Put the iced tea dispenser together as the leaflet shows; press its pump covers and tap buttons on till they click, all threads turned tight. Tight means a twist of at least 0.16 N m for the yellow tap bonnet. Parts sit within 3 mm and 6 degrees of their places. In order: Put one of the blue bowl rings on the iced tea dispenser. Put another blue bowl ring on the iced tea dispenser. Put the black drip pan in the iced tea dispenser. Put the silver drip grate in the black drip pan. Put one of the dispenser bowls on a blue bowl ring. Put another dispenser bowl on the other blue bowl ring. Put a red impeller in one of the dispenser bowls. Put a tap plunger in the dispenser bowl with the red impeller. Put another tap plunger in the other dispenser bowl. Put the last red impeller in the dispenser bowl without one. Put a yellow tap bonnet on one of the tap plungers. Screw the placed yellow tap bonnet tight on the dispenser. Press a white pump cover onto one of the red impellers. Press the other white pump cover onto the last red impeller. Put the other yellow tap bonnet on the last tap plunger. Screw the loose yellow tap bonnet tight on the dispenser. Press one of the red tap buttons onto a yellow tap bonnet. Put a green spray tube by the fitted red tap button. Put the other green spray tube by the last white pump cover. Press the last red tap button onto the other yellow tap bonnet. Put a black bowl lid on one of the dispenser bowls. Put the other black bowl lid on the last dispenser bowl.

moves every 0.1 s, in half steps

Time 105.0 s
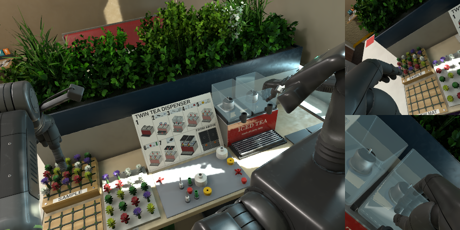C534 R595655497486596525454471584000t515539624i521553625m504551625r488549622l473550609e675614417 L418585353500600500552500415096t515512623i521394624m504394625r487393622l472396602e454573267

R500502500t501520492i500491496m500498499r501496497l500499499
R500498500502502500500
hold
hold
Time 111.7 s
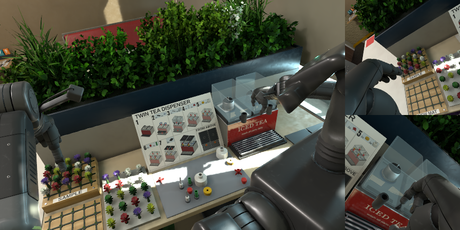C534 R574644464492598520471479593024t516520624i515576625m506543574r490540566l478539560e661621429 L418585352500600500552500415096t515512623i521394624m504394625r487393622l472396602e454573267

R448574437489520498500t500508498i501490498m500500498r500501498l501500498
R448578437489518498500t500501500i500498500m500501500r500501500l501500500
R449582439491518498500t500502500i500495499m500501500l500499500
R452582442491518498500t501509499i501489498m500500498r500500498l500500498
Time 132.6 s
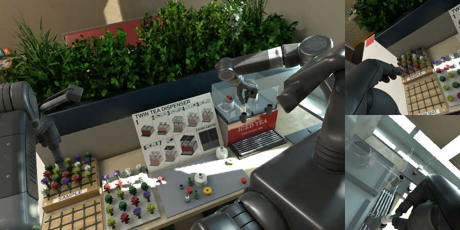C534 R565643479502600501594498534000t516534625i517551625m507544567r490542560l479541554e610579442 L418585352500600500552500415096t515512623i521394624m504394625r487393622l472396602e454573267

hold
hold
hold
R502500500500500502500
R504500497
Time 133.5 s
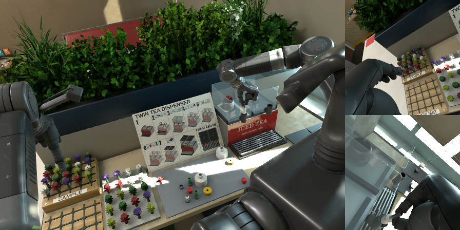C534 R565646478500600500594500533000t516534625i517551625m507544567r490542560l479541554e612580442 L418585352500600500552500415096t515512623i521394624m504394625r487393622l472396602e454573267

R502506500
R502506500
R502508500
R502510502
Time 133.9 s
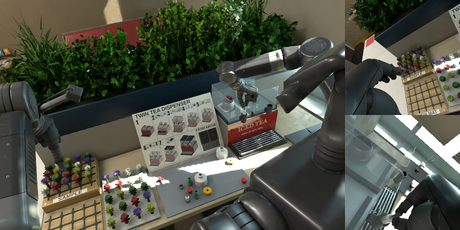C534 R565648478500600501594500533000t516534625i517551625m507544567r490542560l479541554e612581442 L418585352500600500552500415096t515512623i521394624m504394625r487393622l472396602e454573267

R504510501
R504510499
R504512499
R502512500
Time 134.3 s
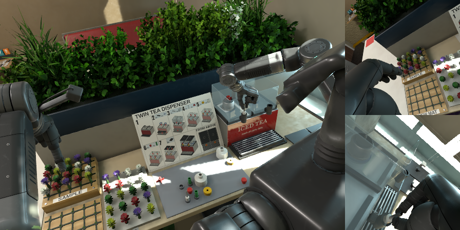C534 R565650478500600501594500533000t516534625i517551625m507544567r490542560l479541554e612582443 L418585352500600500552500415096t515512623i521394624m504394625r487393622l472396602e454573267

R502512500
R502510500e496496499
R502510500e498496498
R502510500
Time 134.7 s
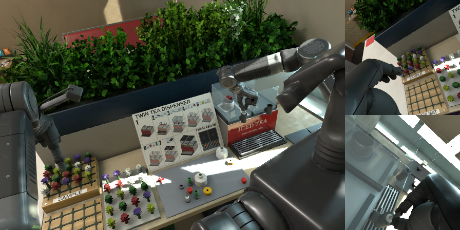C534 R565653478500600501594500533000t516534625i517551625m507544567r490542560l479541554e611582443 L418585352500600500552500415096t515512623i521394624m504394625r487393622l472396602e454573267

R502512500
R502510502
R502510502
R504512501
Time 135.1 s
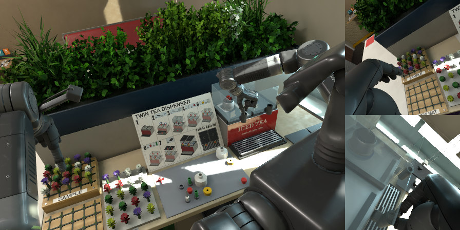C534 R565655479500600501594500533000t516534625i517551625m507544567r490542560l479541554e610584443 L418585352500600500552500415096t515512623i521394624m504394625r487393622l472396602e454573267

R504512499
hold
hold
hold
Rt500504499i500499500
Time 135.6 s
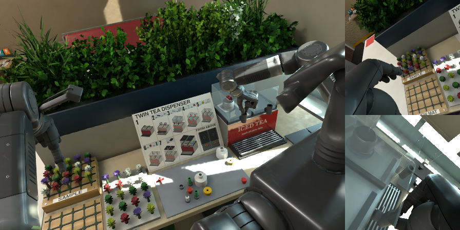C534 R565656478500600501594500533000t516534625i517551625m507544567r490542560l479541554e611585443 L418585352500600500552500415096t515512623i521394624m504394625r487393622l472396602e454573267

Rt500501500i500501500
Rt500499500
Rt500498500i500501500
Rt500498500i499503501
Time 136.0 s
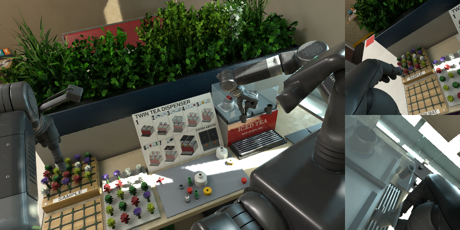C534 R565656478500600501594500533000t515532625i517550625m507544567r490542560l479541554e611585443 L418585352500600500552500415096t515512623i521394624m504394625r487393622l472396602e454573267

Rt500498499i499505501
Rt500493499i498518501m500500503r500500502l500500502
Rt500494499i498513500m500500505r500499504l500498503
Rt500498500i499508499r500499505
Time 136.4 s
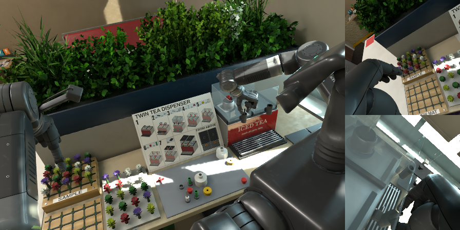C534 R565657478500600501594500533011t515526624i515562627m507543570r490541562l479540556e611585443 L418585352500600500552500415096t515512623i521394624m504394625r487393622l472396602e454573267

Rt500503500i500501499r500499503l500499503
Rt500505500m499500502r500500502
Rr500500502
Rl500500501
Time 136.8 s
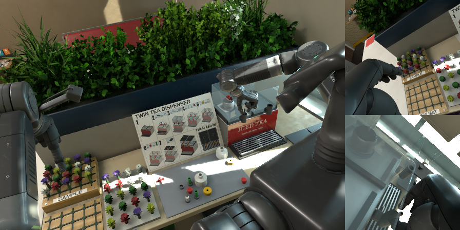C534 R565657478500600501594500533009t515529624i515563626m506544573r490540565l478539558e611585443 L418585352500600500552500415096t515512623i521394624m504394625r487393622l472396602e454573267

Rm500500501
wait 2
R502482500
R502466498t500498500i500502500
R498462492500496500500
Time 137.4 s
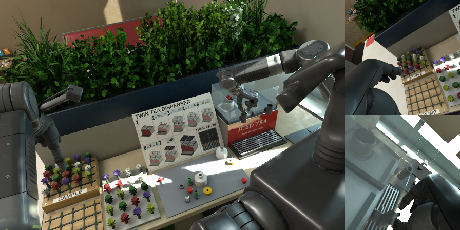C534 R565655478500600501594500533008t515530624i515563626m506543574r490540566l478539559e611583443 L418585353500600500552500415096t515512623i521394624m504394625r487393622l472396602e454573267

R492468483500494500500
R477472468500488500500
R458478451500482500500
R440488435500478500500e463482491
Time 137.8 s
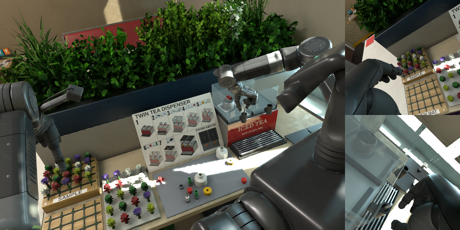C534 R560648472500600501591500541010t515529624i516565626m506544574r490540566l478539559e609580442 L418585353500600500552500415096t515512623i521394624m504394625r487393622l472396602e454573267

R430496424500474500500e449484490
R424504419500472500500e443488489
R424512419500472500500e441496490
R426520419498472500500e432502487
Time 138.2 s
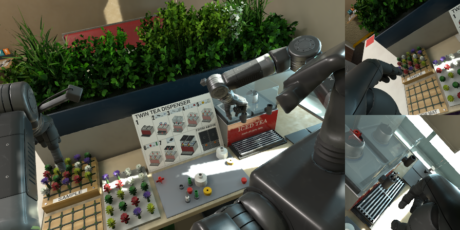C534 R547648459500600501584499555010t515528624i516565626m506544574r490540566l478539559e598578440 L418585352500600500552500415096t515512623i521394624m504394625r487393622l472396602e454573267

R427522421498472500500
R427524423500472500500
R425528423500472500500
R425532423500472500500
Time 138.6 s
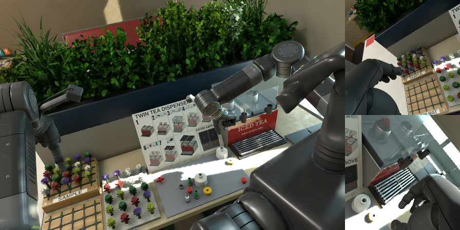C534 R530654441501600501570499571010t515528624i516565626m506544574r490540566l478539559e584580437 L418585352500600500552500415096t515512623i521394624m504394625r487393622l472396602e454573267

R425534423500472502500e422516469
R428536425500472502500e421518463
R430538426500472500500e425530464
R430542426498472500500e429558470
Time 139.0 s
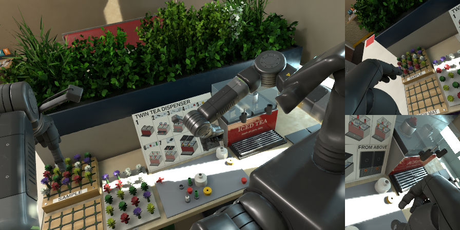C534 R515661426501600502555498584010t515528624i516565626m506544574r490540566l478539559e568584430 L418585352500600500552500415096t515512623i521394624m504394625r487393622l472396602e454573267

R430544428498472500500e436582474
R430548428500472502500e441598473 Le500500500
R433552430500472502500e444606466
R435556434500472502500e451602459
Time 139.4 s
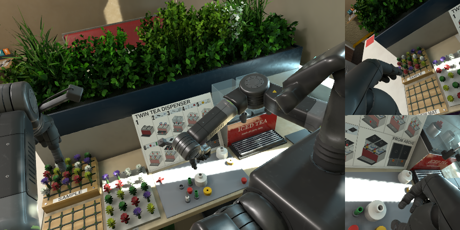C534 R500671412501600501538499593010t515528624i516565626m506544574r490540566l478539559e556602424 L418585353500600500552500415096t515512623i521394624m504394625r487393622l472396602e454572267

R441560439500472500500e458600453
R453560450500474500500e471590457
R466564462500478502500e483582465
R482552481500488502500e495568476
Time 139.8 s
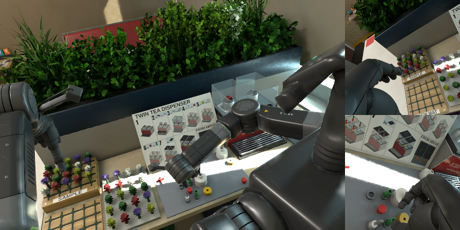C534 R490683402501600501521499598010t515528624i516565626m506544574r490540566l478539559e550621417 L418585352500600500552500415096t515512623i521394624m504394625r487393622l472396602e454572267

R494540493500494502500e501556484
R502522502e502532491
Re501512496
hold
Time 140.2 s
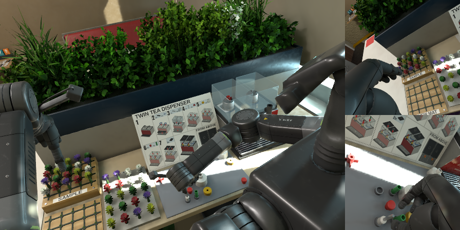C534 R489689401500600501518499598010t515528624i516565626m506544574r490540566l478539559e551628415 L418585352500600500552500415096t515512623i521394624m504394625r487393622l472396602e454572267

R502498500
hold
R502504500
R502514500e498518492
